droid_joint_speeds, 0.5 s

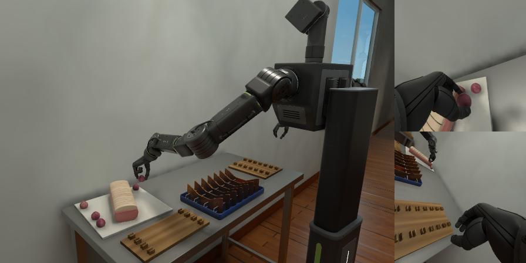R joints -10 81 -18 100 132 -29 -74, 437 -369 191, 18 19 -97, 68 68 26, 15, tips 13 26 105, 18 54 105, 4 53 105, -11 54 102, -24 55 91. L joints 23 47 -27 71 22 -56 55, 547 482 93, -1 0 -100, -77 -64 0, 16, tips 13 -20 104, 13 -60 105, 5 -37 54, -8 -35 49, -18 -34 45. Torso joints 920. Base. Camera -502 958 572, 78 -59 -23, -60 -80 2

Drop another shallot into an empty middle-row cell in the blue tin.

[0.00, 0.00, 0.00, 0.00, 0.00, 0.00, 0.00, 0.81, 0.000, 0.000, 0.000, 0.000, 0.000, 0.000, 0.000, 0.000, 0.000, 0.000, 0.000, 0.000, 0.000, 0.000, 0.000, -0.36, 0.19, 0.06, 0.82, -0.06, -0.29, 0.24, 0.99, 0.000, 0.000, 0.000, 0.000, 0.000, 0.000, 0.000, 0.000, 0.000, 0.000, -0.002, -0.002, 0.000, 0.000, 0.000, 0.000, 0.000, 0.000, 0.000]
